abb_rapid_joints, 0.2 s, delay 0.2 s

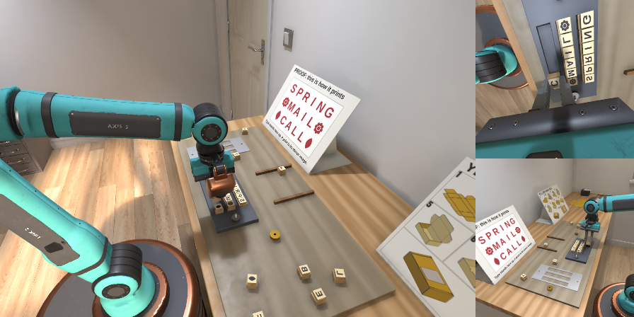R joints -9 -25 127 0 77 85, 396 55 901, 0 0 -100, 97 24 0, 19. Camera 424 -503 1419, 6 81 -58, 100 -9 -2
MoveAbsJ [-9.4,-24.7,127.2,0.0,77.3,85.4], vmax, fine, tool0;
g_MoveTo 18.9;

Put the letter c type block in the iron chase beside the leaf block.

MoveAbsJ [-9.4,-24.5,127.9,0.0,76.4,85.5], vmax, fine, tool0;
g_MoveTo 13.1;
